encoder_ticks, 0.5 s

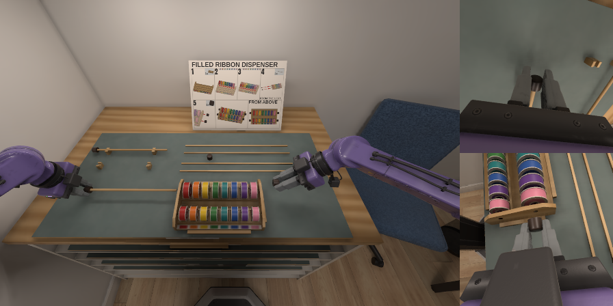R joints 85 72 87 116 -39 -64 -43, 445 -155 95, 0 71 -71, 100 0 0, 21. L joints 82 98 91 112 -72 -82 -51, 444 480 57, 26 0 -97, 97 0 26, 21. Torso joints 700. Base. Camera 129 0 594, 66 0 -75, 0 -100 0
3013,2870,3035,3370,1600,1315,1562,21,2978,3159,3089,3328,1225,1120,1472,21,700,0,0,2048

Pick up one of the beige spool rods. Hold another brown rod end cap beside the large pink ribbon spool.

3013,2870,3035,3370,1600,1315,1562,0,2980,3154,3087,3352,1217,1118,1505,0,700,0,0,2048
